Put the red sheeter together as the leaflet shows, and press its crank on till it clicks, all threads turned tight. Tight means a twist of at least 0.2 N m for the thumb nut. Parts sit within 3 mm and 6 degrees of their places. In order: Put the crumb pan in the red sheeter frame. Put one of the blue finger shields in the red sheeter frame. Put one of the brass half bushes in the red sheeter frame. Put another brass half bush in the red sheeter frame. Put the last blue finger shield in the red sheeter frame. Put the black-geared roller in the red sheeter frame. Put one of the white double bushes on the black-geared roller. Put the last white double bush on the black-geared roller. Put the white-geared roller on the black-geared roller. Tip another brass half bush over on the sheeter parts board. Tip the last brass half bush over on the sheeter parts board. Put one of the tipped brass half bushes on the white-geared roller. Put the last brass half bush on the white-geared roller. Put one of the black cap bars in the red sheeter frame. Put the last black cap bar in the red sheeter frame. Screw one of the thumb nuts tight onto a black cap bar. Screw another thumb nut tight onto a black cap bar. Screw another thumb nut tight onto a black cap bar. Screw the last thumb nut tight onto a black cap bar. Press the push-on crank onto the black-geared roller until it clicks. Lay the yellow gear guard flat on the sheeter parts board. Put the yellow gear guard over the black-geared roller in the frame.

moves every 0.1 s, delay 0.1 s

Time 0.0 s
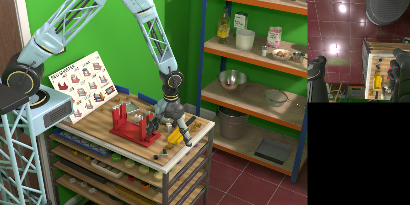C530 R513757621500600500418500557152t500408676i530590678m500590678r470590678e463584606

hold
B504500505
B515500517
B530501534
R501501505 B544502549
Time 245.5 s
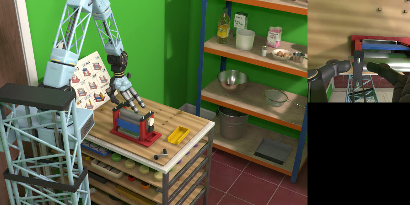C530 R451796747504600498583495445034t500470658i530624657m500527660r470624657e423622706

hold
R500485500
R500473500
R500476500
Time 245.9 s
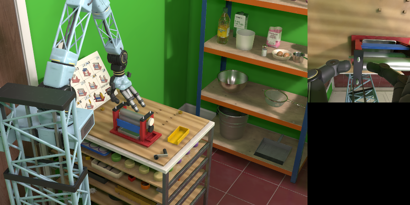C530 R451792747504600498583495445034t500470658i530624657m500527660r470625657e422621705

hold
hold
hold
hold
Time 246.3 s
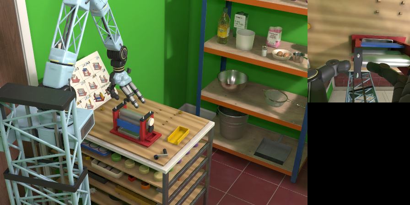C530 R451788747504600498583495445034t500470658i530624657m500527660r470625657e420618700

hold
R500500500
Rt500493507m500508507
Rt500476517m500527517
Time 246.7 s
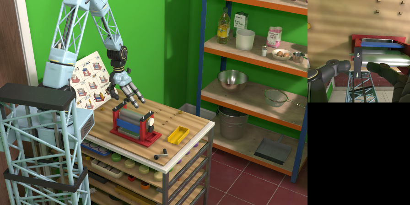C530 R451788747504600498583495445034t500470658i530624657m500528660r470625657e420618700

Rt500456520m500549519
Rt500447511m500553510
Rt500463503
Rt500480498m500516497
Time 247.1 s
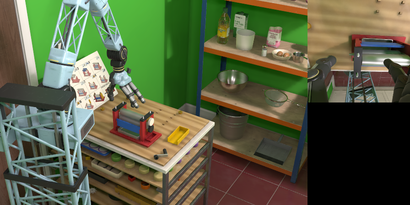C530 R451788747504600498583495445135t500423679i530624657m500582680r470625657e420618700

Rt500489497
hold
R500500501500499500500t500498499m500498500
R501500505499492500500t500504499m500495500
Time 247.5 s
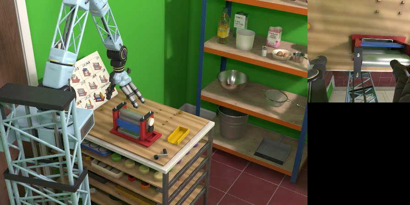C530 R451788747504600498583495445152t500408676i530624657m500590678r470625657e420618700

R501500510499483501500t500509500m500492500
R501500517499473501500t500510500m500490500
R501500520499466501500t500510500m500490500
R501500523499461502500t500509500m500489500
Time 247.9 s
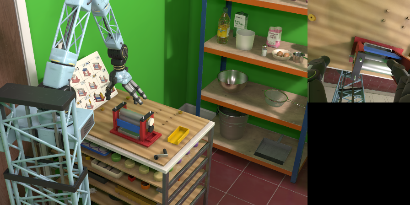C530 R452788752504600497595495470138t500418676i530624657m500579678r470625657e422619701

R502500524499460502500t500507500m500489500e522508501
R502500524499460502500t500506499m500489500e523509501
R502500524499460502500t500506499m500489500e522510502
R501500524499459502500t500507499m500489500e522510502
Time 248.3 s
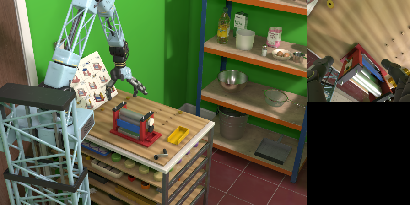C530 R452788761503600497597498526116t500427676i530624657m500566678r470625657e429622702

R502500524499459502500t500508500m500489500e522511502
R502500524499459502500t500508500m500489500e522512502
R501500524499460502500t500509500m500488500e522513502
R501500524500460502500t500509500m500488500
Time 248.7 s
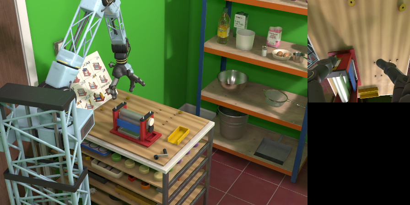C530 R452788771502600497566501575094t500435676i530624657m500553678r470625657e438626703

R502500524500459502500t500509500m500488500
R502500524500459502500t500509500m500488500
R501501525500459502500t500509500m500488500
R501500525500460502500t500509500m500489500
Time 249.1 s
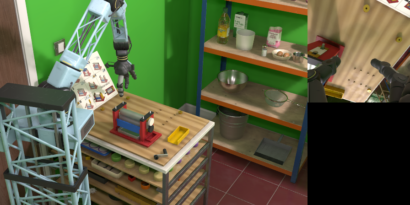C530 R453788781501600497515502599070t500445676i530624657m500538678r470625657e447632705

R502500524500460502500t500510500m500495500e525520504
R502500524500459502500t500511500m500496500e525521504
R502501524500459502500t500512500e523522505
R501504524500459502500t500512500e521524507
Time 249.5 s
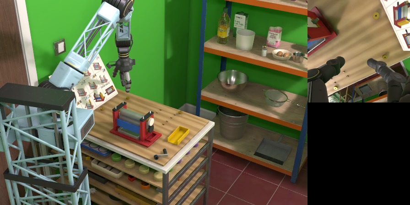C530 R453788791500600497458502591051t500456676i530624657m500530678r470625657e457640707

R501507524500459501500t500508500e521527509
R501514524500459501500t500506498i500498502m500489497r500497502
R502519525500460502500t500501500i500501500m500499500r500500501
R501524524501460502500t500504500m500502500
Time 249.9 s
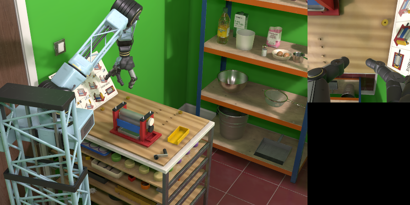C530 R454792801500600497415502553036t500465675i530624658m500525677r470623658e465651710

R502526524501459502500t500506499i500498501m500496499r500500501
R501526524501459502500t500513497i500495505m500483495r500494505
R501527525501459502500t500501501i500501499m500503501r500501500e515542515
R501527525501459501500t500498501i500505496e513542515
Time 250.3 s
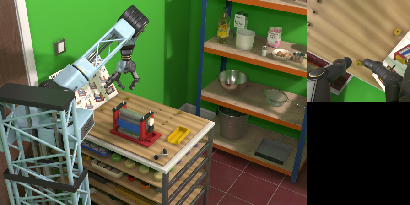C530 R454802811498600497400498499021t500473674i530620661m500517675r470621660e472667717

R501527523501459501500m500512503
R501525523502460501500
R501525522502462502500
R501520519501469501500
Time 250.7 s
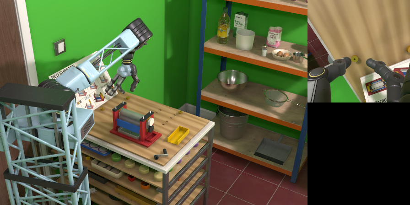C530 R455813820498600497417497445036t500469676i530623658m500529678r470624657e476684723

R500515514501476501500
R499508508501487500500e501514504
R500503502501495500500
R501500500
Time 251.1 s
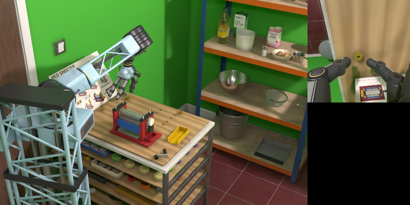C530 R455818825498600497436496424036t500469676i530623658m500529678r470624657e477694727

hold
hold
R499510500
R499519500500499500500
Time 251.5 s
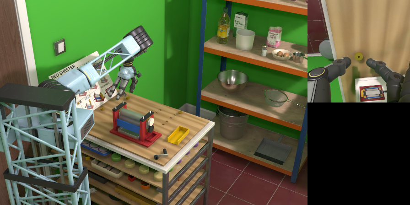C530 R455818825498600497436497423036t500469676i530623658m500529678r470624657e477694727

R498523500
R500517500
R500510499
hold
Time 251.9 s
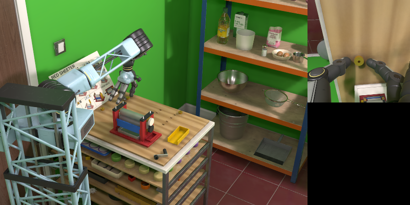C530 R455826825498600497437496423036t500469675i530623658m500529678r470624657e476698729

hold
R499501500t500502501m500496500
Rt500506501m500493500
Rt500509500m500490500
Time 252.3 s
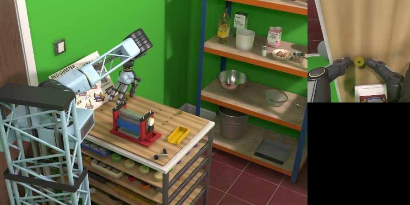C530 R455826825498600498436497423034t500470676i530623658m500527678r470624657e476698729

R499501499t500511500m500495500
Rt500506500m500495500
Rt500501500m500499500
Rt500504498i500500499m500490497r500498502
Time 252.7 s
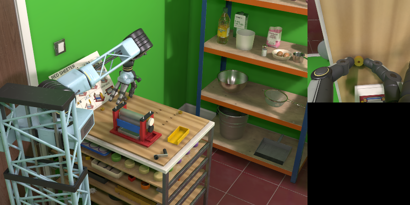C530 R455826825498600498436497423021t500477676i530623658m500521679r470624657e476698729

Rt500509496i500496503m500482493r500493506
Rt500514494i500493506m500477490
Ri500493505m500480491r500492506
Rt500515495i500494504m500479492r500492506
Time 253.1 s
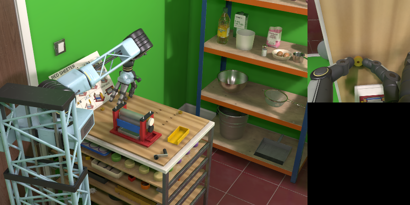C530 R455826825498600497436497423017t500478675i530615665m500518677r470619662e476698729

R500497500t500514495i500495503r500492506
R500490500i500492505r500492505
R500480496500501500500i500492505m500479491r500492505
R499470489i500492505r500492505e505477487
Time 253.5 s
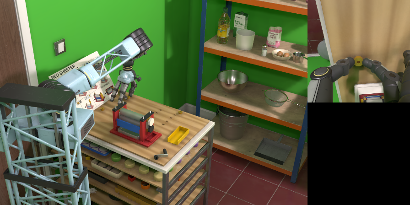C530 R455824825498600497436497423017t500478675i530607670m500519678r470609669e476698729

R499461479500502500500i500494503r500492505e508467479
R500455469500504500500r500492504e510459471
R500451462500505500500e510453464
R499450457499505501500i500496501
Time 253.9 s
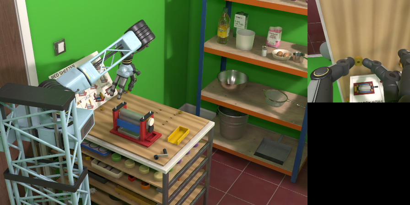C530 R454808816498600498433498426017t500478675i530600674m500519678r470599675e479685721

R499452455499505501500i500496502r500496501
R498456453499506501500i500496502r500497501
R498464449499506501500e502458455
R499474444499507501500e502463454
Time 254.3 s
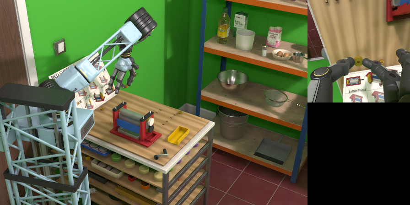C530 R454790798498600499428498431017t500478675i530596676m500519678r470595676e481665704

R500486439499507501500e501466453
R498494436499508501500e499469454
R497498435499508501500e498472455
R498500436499508501500e495473457
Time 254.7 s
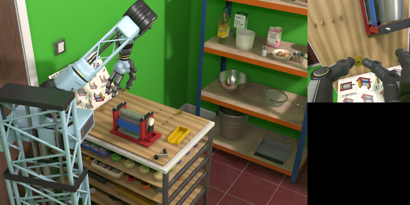C530 R454784773497600499421497439017t500478675i530595676m500519678r470595676e481650685

R499500443499507501500e494476462
R499500454499505501500e494482469
R499500470499503500500e496489479
R500500486e499496490
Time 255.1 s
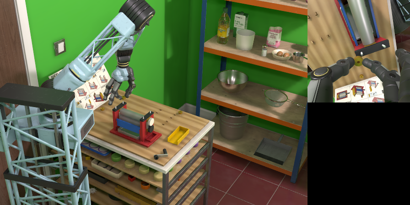C530 R453784752497600499416497446017t500478675i530595676m500519678r470595676e479640670

R500500497e501500498
Re501501501
hold
R499500500
